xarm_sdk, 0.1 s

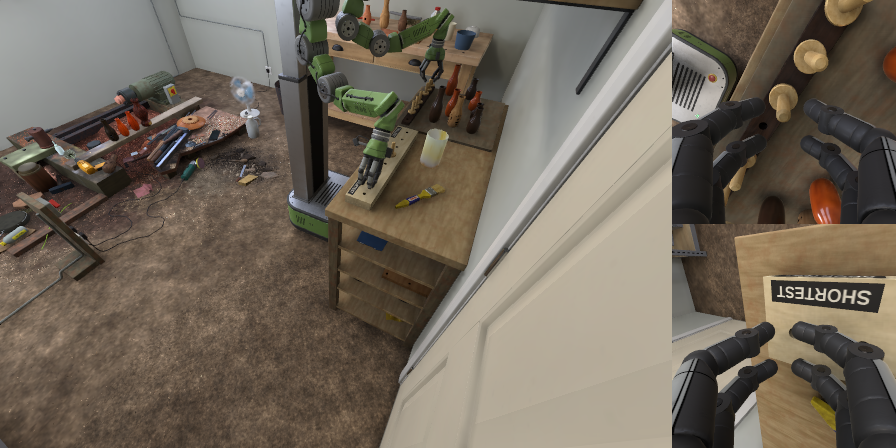R 433 -494 877, -1 -49 -87, 1 87 -49, 13, tips 19 -15 147, 18 15 147, -18 14 147, -18 -14 147. L 403 403 922, 0 1 -100, 87 49 1, 31, tips 18 24 147, 18 -24 146, -18 -23 147, -18 24 147. Base. Camera 679 -1219 1514, -30 59 -75, 89 46 1
right.set_servo_cartesian([433.0, -493.9, 877.1, -150.4, -0.2, 179.6])
right.set_gripper_position(90)
right.move_thumb(18.7, -14.7, 146.6)
right.move_index(18.4, 14.7, 146.7)
right.move_middle(-18.4, 14.1, 146.6)
right.move_ring(-18.4, -14.0, 146.6)
left.set_servo_cartesian([403.0, 403.3, 921.7, 179.7, -0.2, 119.7])
left.set_gripper_position(211)
left.move_thumb(18.3, 23.6, 146.7)
left.move_index(18.4, -23.8, 146.5)
left.move_middle(-18.4, -23.4, 146.6)
left.move_ring(-18.4, 23.5, 146.9)
base.move(0.0, 0.0, 0.0)

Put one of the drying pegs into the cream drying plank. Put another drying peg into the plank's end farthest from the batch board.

right.set_servo_cartesian([427.4, -507.1, 884.9, -152.5, 0.5, 176.2])
right.set_gripper_position(174)
right.move_thumb(18.8, -22.3, 146.7)
right.move_index(18.4, 22.2, 146.7)
right.move_middle(-18.4, 22.2, 146.6)
right.move_ring(-18.4, -22.1, 146.6)
left.set_servo_cartesian([402.9, 403.4, 921.6, 179.7, -0.2, 119.7])
left.set_gripper_position(209)
left.move_thumb(18.7, 23.8, 147.0)
left.move_index(18.4, -23.9, 146.7)
left.move_middle(-18.4, -23.6, 146.7)
left.move_ring(-18.4, 23.4, 146.9)
base.move(-0.1, -0.2, 0.0)
